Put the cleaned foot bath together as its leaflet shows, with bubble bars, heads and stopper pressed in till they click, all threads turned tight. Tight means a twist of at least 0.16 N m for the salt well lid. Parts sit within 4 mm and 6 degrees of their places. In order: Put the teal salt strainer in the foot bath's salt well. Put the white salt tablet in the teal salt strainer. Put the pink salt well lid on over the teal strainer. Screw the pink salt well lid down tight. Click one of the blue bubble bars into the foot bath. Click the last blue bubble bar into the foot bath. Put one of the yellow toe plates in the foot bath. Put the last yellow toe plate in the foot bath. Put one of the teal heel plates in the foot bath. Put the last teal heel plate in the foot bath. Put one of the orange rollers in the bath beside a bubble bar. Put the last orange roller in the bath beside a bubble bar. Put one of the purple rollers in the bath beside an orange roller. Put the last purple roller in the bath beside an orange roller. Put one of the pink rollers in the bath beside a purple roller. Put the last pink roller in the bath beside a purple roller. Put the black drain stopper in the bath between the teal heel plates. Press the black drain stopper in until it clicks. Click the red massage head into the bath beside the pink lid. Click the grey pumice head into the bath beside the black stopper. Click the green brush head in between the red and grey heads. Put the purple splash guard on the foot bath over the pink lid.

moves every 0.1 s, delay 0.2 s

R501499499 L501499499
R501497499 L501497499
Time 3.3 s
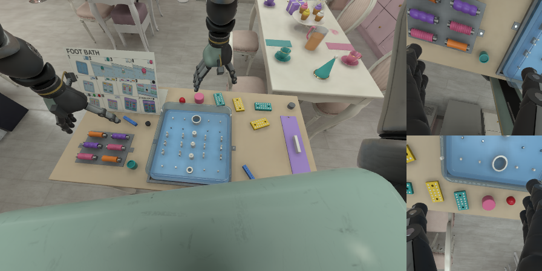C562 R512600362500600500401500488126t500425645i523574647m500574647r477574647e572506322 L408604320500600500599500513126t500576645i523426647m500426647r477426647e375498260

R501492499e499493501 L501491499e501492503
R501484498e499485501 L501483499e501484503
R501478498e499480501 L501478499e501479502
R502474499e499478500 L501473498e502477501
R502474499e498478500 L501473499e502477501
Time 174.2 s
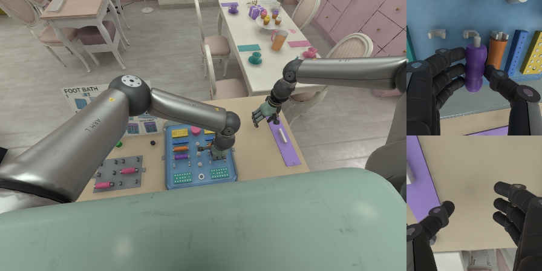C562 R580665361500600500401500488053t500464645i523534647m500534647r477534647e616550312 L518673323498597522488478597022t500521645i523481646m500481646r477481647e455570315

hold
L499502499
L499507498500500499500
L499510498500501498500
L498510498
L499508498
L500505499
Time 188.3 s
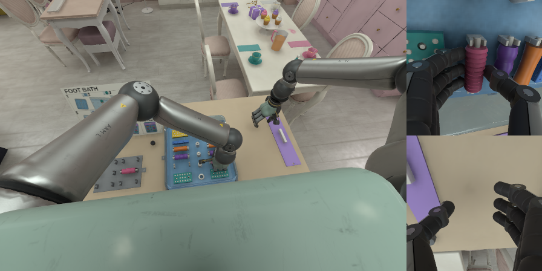C562 R580666361500600500401500488053t500464645i523534647m500534647r477534647e615550312 L519680312498598522488478597022t500521645i523481647m500481646r477481646e459573314

hold
Lt500494498i500503499m500503499r500503499
Lt500501500i500501500m500501500r500501500
Li500499500m500499500r500499500
hold
Lt500501500i500499500m500499500r500499500
Li500499500m500498500r500498500
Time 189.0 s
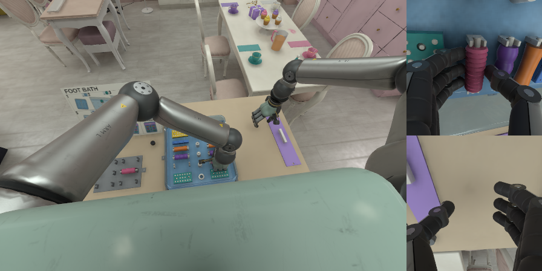C562 R580666361500600500401500488053t500464645i523534647m500534647r477534647e615550312 L519680312498597522488478597024t500522645i523480647m500480647r477480646e459573314

Lt500503500i500497500m500497500r500497500
hold
Li500497500
hold
L500498498
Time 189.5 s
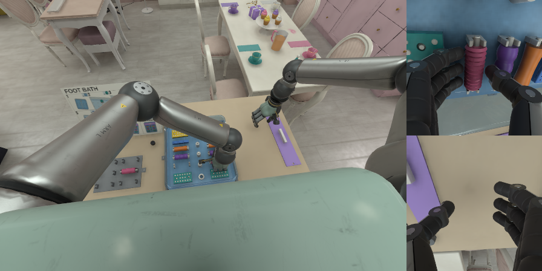C562 R580666361500600500401500488053t500464645i523534647m500534647r477534647e615550312 L519680312498597522488478597030t500524645i523478647m500477647r477477647e459573314

L500494498
L499488498
L499483498
L492479497t500503500i500498500m500497500r500497500
L478477497499500500500i500497500m500496500
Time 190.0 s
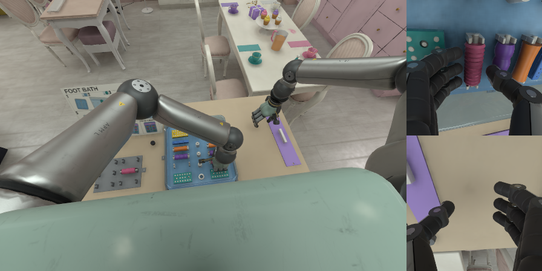C562 R580666361500600500401500488053t500464645i523534647m500534647r477534647e615550312 L519677311499597522488478597031t500525645i523476647m500477647r477476647e459571314

L464479496m500497500r500497500
L454484495498500500500
L450488494497500500500
L448490495497500500500
L449492494497500500500
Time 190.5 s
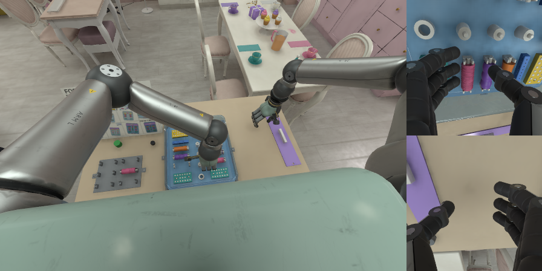C562 R580666361500600500401500488053t500464645i523534647m500534647r477534647e616550312 L500666310499598520488480597037t500528645i523473647m500473647r477473647e439563318

L449493494497500500500e449487493
L449494494497500500500
L449494495497500500500
L449494494496500500500
L449495494496500500500
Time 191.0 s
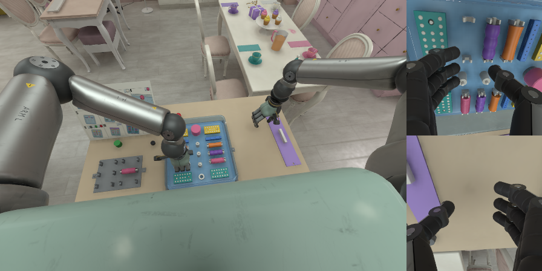C562 R580666361500600500401500488053t500464645i523534647m500534647r477534647e616550312 L474663307499599515488485598037t500528645i523473647m500473647r477473647e415558315

L448496494497500500500
L447497495497500500500e448488464
L449498495497500500500e453488462
L450499495497500500500e456493458
L449501494496500500500e459503451
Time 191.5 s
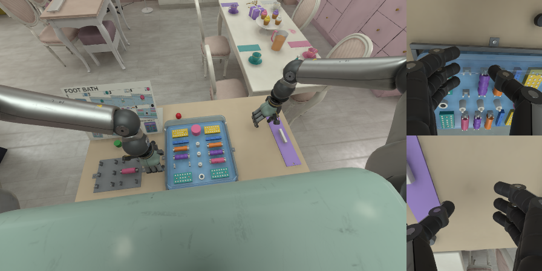C562 R581666361500600500401500488053t500464645i523534647m500534647r477534647e616550312 L446661305499600509488491599037t500528645i523473647m500473647r477473647e385552299

L449504495497500500500e463506449
L450508494498500500500
L451513494498500500500e477507456
L457519496498500500500e486511467
L465526496498500500500
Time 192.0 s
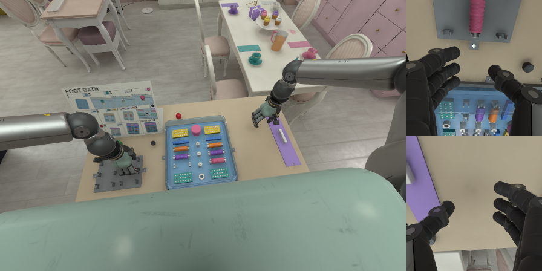C562 R581666361500600500401500488053t500464645i523534647m500534647r477534647e616551312 L416665302500600503488497599037t500528645i523473647m500473647r477473647e362553268

L478527497
L490524499
L497516500500500501500
L499507499
L500501498500500500500
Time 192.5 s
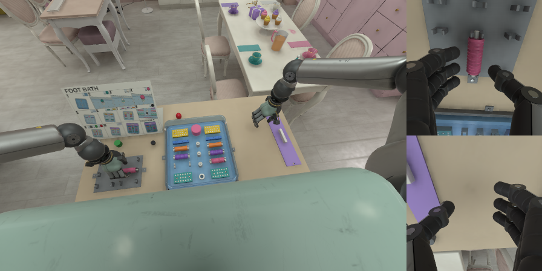C562 R581665361500600500401500488053t500464645i523534647m500534647r477534647e616550312 L405677301500600500488500599037t500528645i523473647m500473647r477473647e361558263

hold
hold
hold
L501499500
hold
L501499500
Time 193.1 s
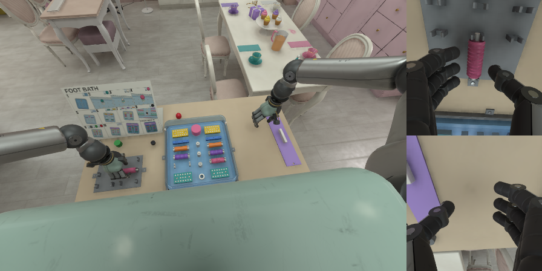C562 R581665361500600500401500488053t500464645i523534647m500534647r477534647e616550312 L405678301500600500488500599037t500528645i523473647m500473647r477473647e361558263

hold
hold
hold
L501506499
L502513500
L502516500
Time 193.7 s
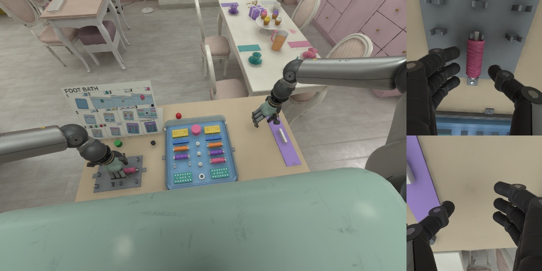C562 R581665361500600500401500488053t500464645i523534647m500534647r477534647e616550312 L405678302500600500488500599037t500528645i523473647m500473647r477473647e361558264

L501516499t500499500i500502500m500501500r500502500
L500513499
L499509499r500501500
L500504499m500501500
hold
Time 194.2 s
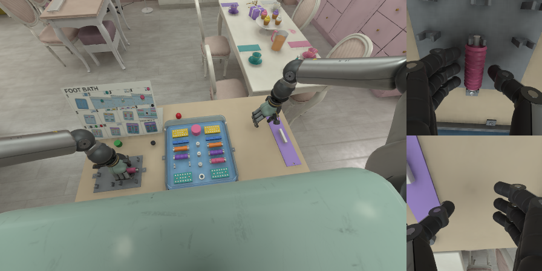C562 R581665361500600500401500488053t500464645i523534647m500534647r477534647e616550312 L405686302500600500488500599036t500528645i523474647m500474647r477474647e363562267

hold
Lt500497500i500503500m500502500r500502500
Lt500494500i500506500m500505500r500505500
Lt500491500m500509500r500508500
Lt500494500i500506500m500505500r500505500
Lt500494500i500506500m500506500r500505500
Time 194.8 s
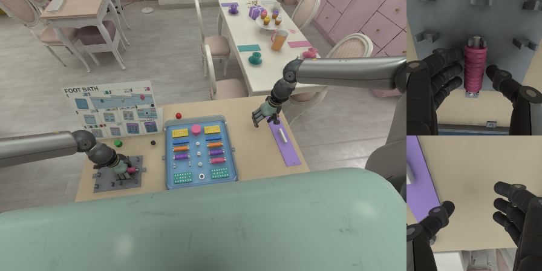C562 R581665361500600500401500488053t500464645i523534647m500534647r477534647e616550312 L406687302500600500488500599029t500524645i523478647m500477647r477477647e363563267

Lt500497498i500502499m500502499r500501499
Lt500493497i500503498m500504498r500503499
Lt500488496i500505498m500505498r500505498
L500498499t500487495m500506498r500506498
L500493499t500488496i500506498
L500487499
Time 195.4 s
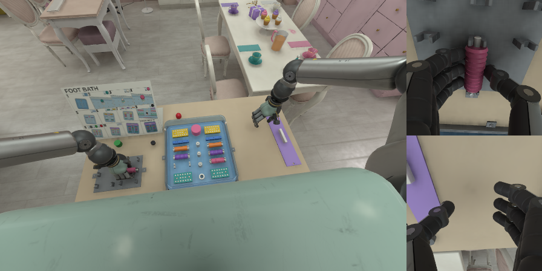C562 R581665361500600500401500488053t500464645i523534647m500534647r477534647e616550312 L406687302500600500488500599022t500521645i523481647m500481647r477480647e363563267

L500481499e497488498
L501477500e496488496
L503477500e497491496
L506479499e499492500
L518479500501500500500
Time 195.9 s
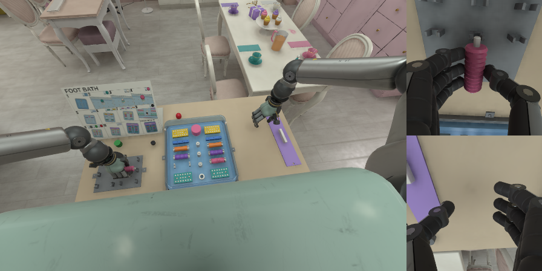C562 R581665361500600500401500488053t500464645i523534647m500534647r477534647e616550312 L406679302500600500488500599022t500520645i523481647m500481647r477481646e361559265

L531478501502500500500
L541478503503500501500
L546481503504500501500
L549483503505500500500e522499539
L549485502505500500500
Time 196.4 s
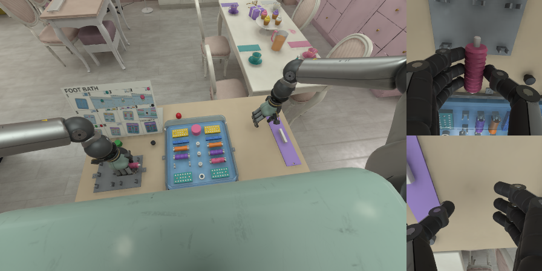C562 R581665361500600500401500488053t500464645i523534647m500534647r477534647e617550312 L418667303499600503488497599022t500520645i523481647m500481647r477481646e363556270

L550486502505500501500
L549488502504500501500
L551490502504500501500
L551494502505500500500
L549502502505500500500e559501539
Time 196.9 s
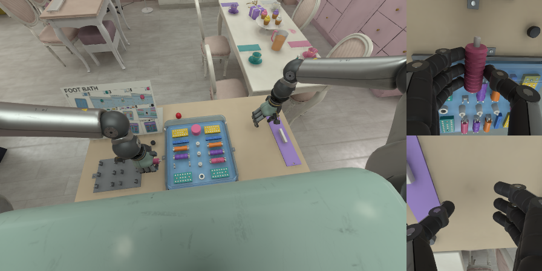C562 R581665361500600500401500488053t500464645i523534647m500534647r477534647e616550312 L445659304498599512488488599022t500520645i523481647m500481647r477481646e380556293

L547510502504499501500e565500536
L536521501504500501500e551512522
L524529500503500500500e531523508
L511527499e513521501
L502521499501500499500
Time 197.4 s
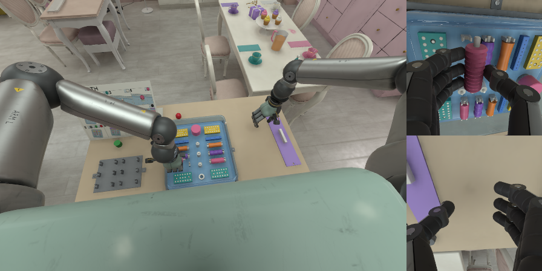C562 R580666361500600500401500488053t500464645i523534647m500534647r477534647e615550312 L472665306497598521489479597022t500520645i523481647m500481647r477481646e413563313

L499512498
hold
L500499499
hold
L500500500
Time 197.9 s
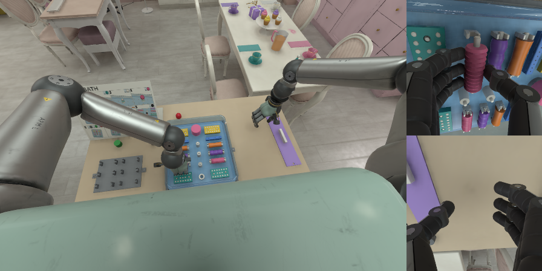C562 R580665361500600500401500488053t500464645i523534647m500534647r477534647e616550312 L474673306497598522488478597022t500520645i523481647m500481647r477481646e415568313

L499506500
L499512500501500499500
L499512500
L499510498
L499507498
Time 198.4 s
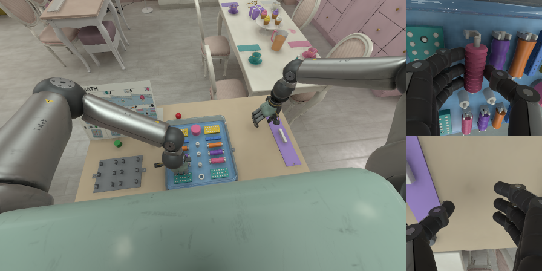C562 R580666361500600500401500488053t500464645i523534647m500534647r477534647e616550312 L474676307498597523488477597022t500520645i523481647m500481647r477481646e414570312

L499505499
L499504499
L500503499
hold
hold
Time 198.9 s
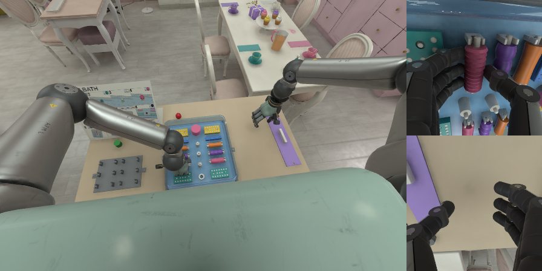C562 R580666361500600500401500488053t500464645i523534647m500534647r477534647e616550312 L474680307498597523488477597022t500520645i523481647m500481647r477481646e414573311

L499499499
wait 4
L498500499
hold
hold
hold
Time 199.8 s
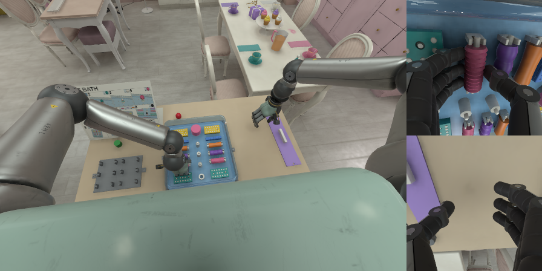C562 R580666361500600500401500488053t500464645i523534647m500534647r477534647e616550312 L474680307498597523488477597022t500520645i523481647m500481647r477481646e414573311

Lt500495498i500503499m500503499r500503499
Lt500501500i500501500m500501500r500501500
Li500499500m500499500r500499500
hold
Lt500501500i500499500m500499500r500499500
Li500499500m500499500r500499500
Lt500504500i500496500m500496500r500497500
Lt500503500i500497500m500497500
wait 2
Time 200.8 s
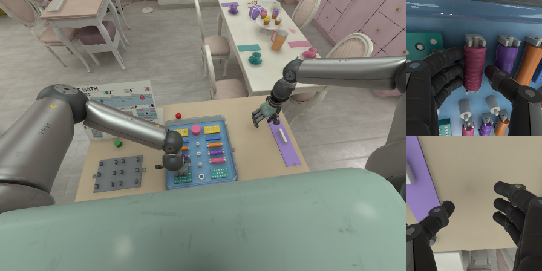C562 R580666361500600500401500488053t500464645i523534647m500534647r477534647e616550312 L474681307498597523488477597029t500524645i523477647m500477647r477477647e414573311

L500497498
L500494497
L500488498
L499482498
L496473501499499500500t500503500i500498500m500498500r500497500
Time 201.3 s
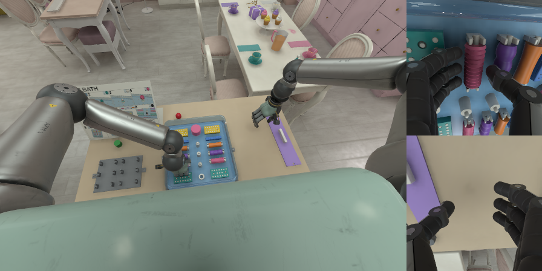C562 R580666361500600500401500488053t500464645i523534647m500534647r477534647e616550312 L474679306498597523488477597032t500525645i523476647m500476647r477476647e414572311

L492464506498498500500t500505500i500495500m500495500r500495500e491471503
L483463513497496500500t500505500e478466499
L471471522496495499500e463470488
L462482529495494499500
L458493532494494499500
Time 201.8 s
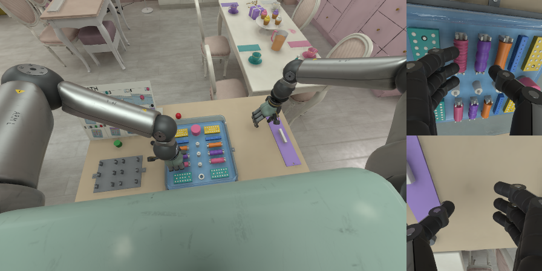C562 R580666361500600500401500488053t500464645i523534647m500534647r477534647e616550312 L468662311498598519483481597040t500529645i523472647m500472647r477472647e408560312

L458502533494494499500
L458507534494493499500
L458511533495493499500
L459516532495494498500
L463523528496495499500
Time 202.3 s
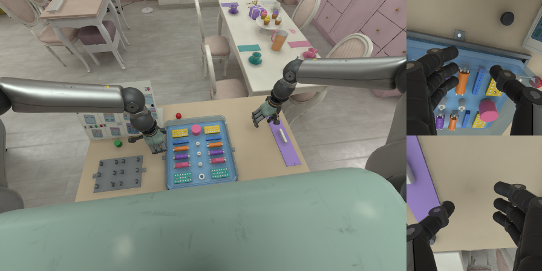C562 R581665361500600500401500488053t500464645i523534647m500534647r477534647e616550312 L446662329498600508471492595042t500531645i523471647m500471647r477471647e389553301

L470529522497495499500e504511502
L480530515498496499500e509513506
L490526508499498500500e509517504
L497517501e507513503
L499507499
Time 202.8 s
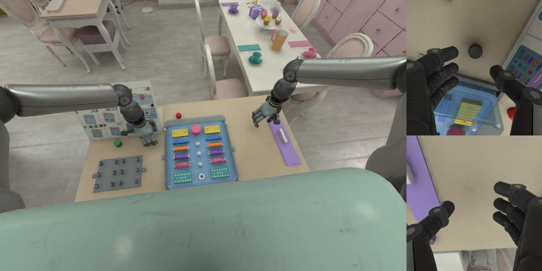C562 R581665361500600500401500488053t500464645i523534647m500534647r477534647e616550311 L430677342500600500463500593042t500531645i523471647m500471647r477471647e388560299

hold
L500499499
hold
hold
L500506498
L499513498
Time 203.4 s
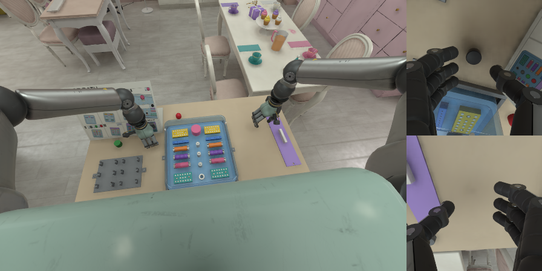C562 R581666361500600500401500488053t500464645i523534647m500534647r477534647e616550312 L430679342500600500463500593042t500531645i523471647m500471647r477471647e388561300

L499516498
L500516498t500498500i500503500m500503500r500502500
L500513499i500502499m500502499r500501499
L499509498t500494499i500503499m500503499r500503499
L499504498t500497500i500503500m500503500r500503500
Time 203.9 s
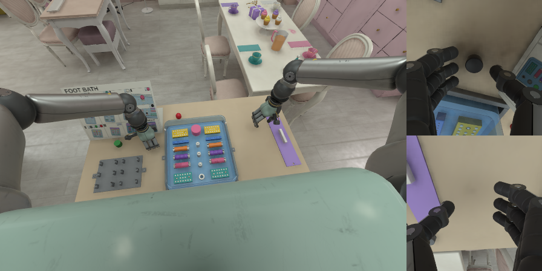C562 R581666361500600500401500488053t500464645i523534647m500534647r477534647e616550312 L430686342500600500463500593041t500530645i523471647m500471647r477471647e390566300

Lt500494500i500506500m500506500r500506500
Lt500492500i500509500m500509500r500508500
Lt500490500i500511500m500511500r500510500
Lt500489500i500511500m500511500r500511500
Lt500498499i500499500m500500499r500499500
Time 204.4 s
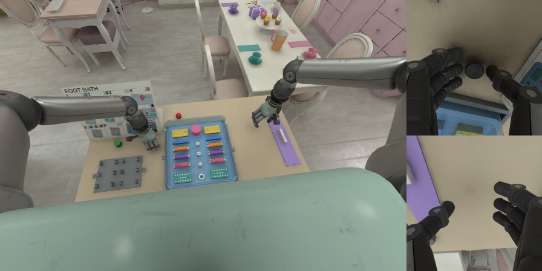C562 R580666361500600500401500488053t500464645i523534647m500534647r477534647e616550312 L430689341500600500463500593025t500522645i523480647m500480646r477479646e391567300

L500500499t500495497i500498499m500503498r500498499
Lt500491496i500499499m500506497r500499499
Lt500492497i500501499
L500498499t500491497i500504499m500510497r500504499
L500490499
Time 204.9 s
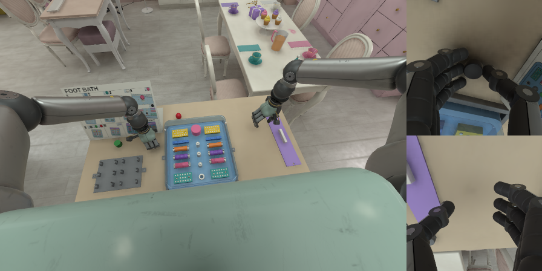C562 R581666361500600500401500488053t500464645i523534647m500534647r477534647e616550312 L430689341500600500463500593021t500519644i523484646m500479647r477483646e391567300

L500480499500498499500m500511497
L502469497500495499500
L506461495500492500500m500512497
L511456491500489501500e495479500
L518458486499486500500e497479501
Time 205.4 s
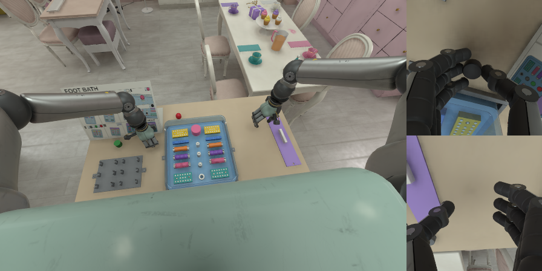C562 R580666361500600500401500488053t500464645i523534647m500534647r477534647e616550311 L431681341501600500460500591021t500517644i523487645m500479647r477486645e388563299

L527464481499484500500
L534473476499484500500
L538484472500483500500
L541492470500481500500
L541499470499481500500
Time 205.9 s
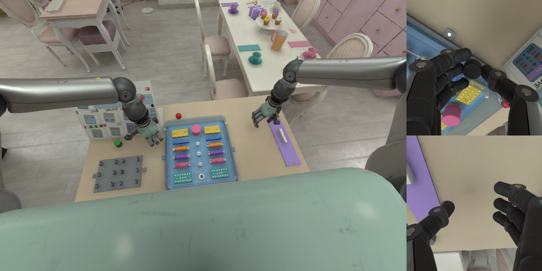C562 R580666361500600500401500488053t500464645i523534647m500534647r477534647e616550312 L445659331500600500434500576020t500517644i523487645m500479647r477486645e387555300

L541503470499481500500
L541507470500481500500e533508519
L541509470500481500500e539502521
L540510470500482500500
L541510470500482500500
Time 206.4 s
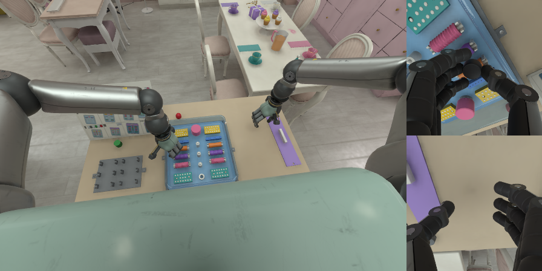C562 R580665361500600500401500488053t500464645i523534647m500534647r477534647e616550312 L468661315500600500412500548020t500517644i523487645m500479647r477486645e404559310

L541511469500483500500e546510514
L539512471500485500500t500493498i500501500m500513496r500501500e547507512
L535513474500487500500e541514506
L531513475500489499500
L521513483500493499500
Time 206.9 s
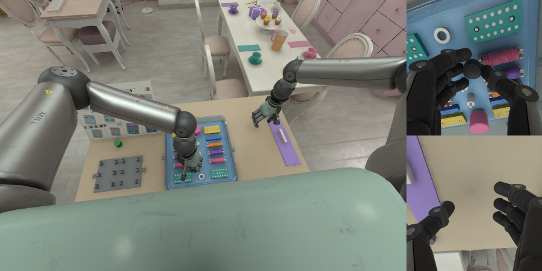C562 R580666361500600500401500488053t500464645i523534647m500534647r477534647e616550312 L490667299500600500402500518020t500517644i523488645m500479647r477487645e428567316

L511513490
L504508495500499500500
hold
hold
hold
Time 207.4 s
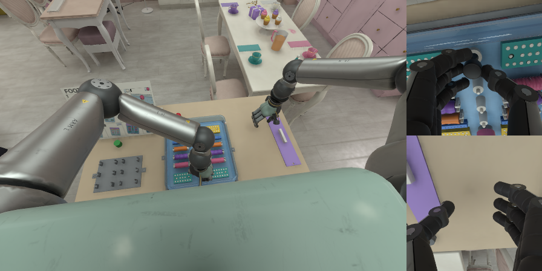C562 R580666361500600500401500488053t500464645i523534647m500534647r477534647e616550312 L499674293500600500400500509020t500517644i523488645m500479647r477487645e436573315

L498505499501500499500
L496510499501500498500
L497510499
L499508499
L500506498
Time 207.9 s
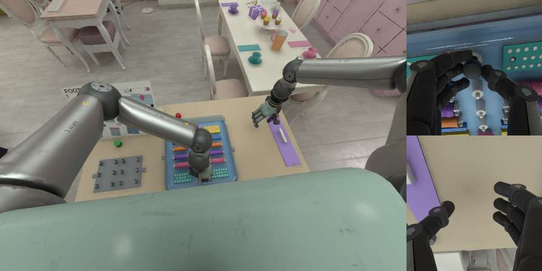C562 R580666361500600500401500488053t500464645i523534647m500534647r477534647e616550312 L498676293501600500400501509020t500517644i523488645m500479647r477487645e434574315

L499505498i500501500m500514495
L499505499
L499504499
hold
hold
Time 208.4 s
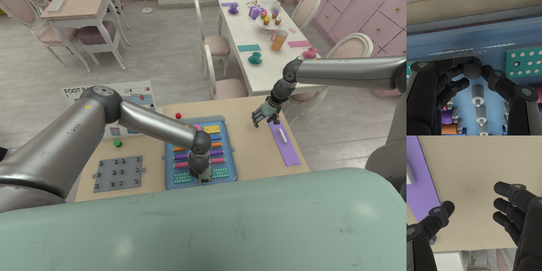C562 R580666361500600500401500488053t500464645i523534647m500534647r477534647e616550312 L498680293502600500400502509020t500517644i523489645m500479647r477487645e434577314

L499500498501500500500
hold
hold
Lt500494498m500511496
Lt500498500m500504499
Lt500501500m500499500
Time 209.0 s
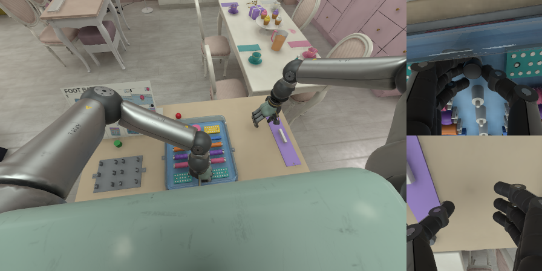C562 R580666361500600500401500488053t500464645i523534647m500534647r477534647e616550312 L498680293502600501400502509020t500517645i523489645m500479647r477487645e434577314

Li500499500r500499500
Lt500501500i500498500r500498500
Lt500501500i500498500m500499500
Lt500503500i500496500m500497500r500496500
Lt500507500i500488501m500494500r500492501
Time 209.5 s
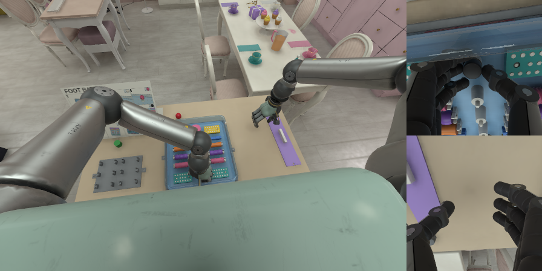C562 R580666361500600500401500488053t500464645i523534647m500534647r477534647e616550312 L498680293502600501400502509024t500519645i523488645m500477648r477486645e434577314

Li500485501m500496499r500491501
Li500485501m500499499r500493501
Li500488501m500502499r500496501
hold
L500498498t500501500
